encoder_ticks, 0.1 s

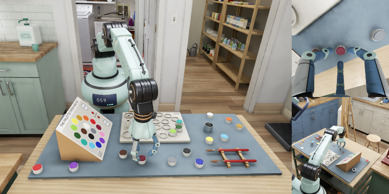R joints -18 56 53 -3 64 -11, 626 202 56, 1 0 -100, 87 49 1, 44, tips 0 -30 146, 26 15 147, -25 15 147. Torso joints 285. Base. Camera 1221 167 591, -89 7 -45, 6 100 3
1848,2680,2650,2017,2779,1926,44,0,-30,146,26,15,147,-25,15,147,285,0,0,2048

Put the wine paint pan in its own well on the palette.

1848,2686,2651,2016,2773,1926,43,0,-30,146,26,15,147,-25,14,147,285,0,0,2048
